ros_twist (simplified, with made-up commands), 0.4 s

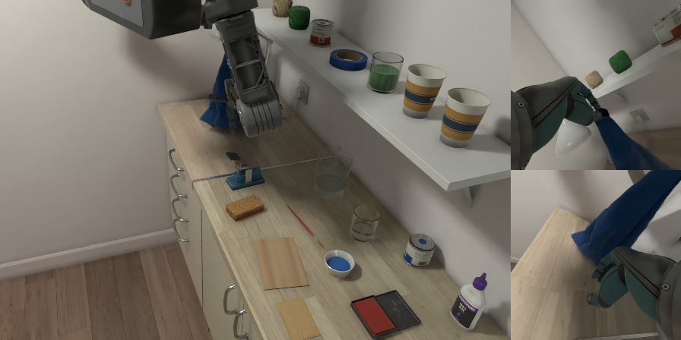R 321 9 143, 1 0 -100, 68 73 0, 32, tips 15 23 124, 21 70 125, 4 70 125, -12 71 122. L 429 141 426, 57 2 -82, -82 -4 -57, 0, tips 17 -47 123, 21 -63 124, 4 -51 125, -13 -53 121. Base. Camera -646 -1049 958, 59 57 -57, 72 -69 6

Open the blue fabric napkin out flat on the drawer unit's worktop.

right_twist: {linear: {x: 0.000, y: 0.000, z: 0.000}, angular: {x: 0.00, y: 0.00, z: 0.00}}
right_gripper: {position: 0.032}
right_thumb: {thumb_x: 0.000, thumb_y: 0.000, thumb_z: 0.000}
right_index: {index_x: 0.000, index_y: 0.000, index_z: 0.000}
right_middle: {middle_x: 0.000, middle_y: 0.000, middle_z: 0.000}
right_ring: {ring_x: 0.000, ring_y: 0.000, ring_z: 0.000}
left_twist: {linear: {x: 0.000, y: 0.000, z: 0.000}, angular: {x: 0.00, y: 0.00, z: 0.00}}
left_gripper: {position: 0.000}
left_thumb: {thumb_x: 0.000, thumb_y: 0.000, thumb_z: 0.000}
left_index: {index_x: 0.000, index_y: 0.000, index_z: 0.000}
left_middle: {middle_x: 0.000, middle_y: 0.000, middle_z: 0.000}
left_ring: {ring_x: 0.000, ring_y: 0.000, ring_z: 0.000}
cmd_vel: {linear: {x: 0.000, y: 0.000}, angular: {z: 0.000}}
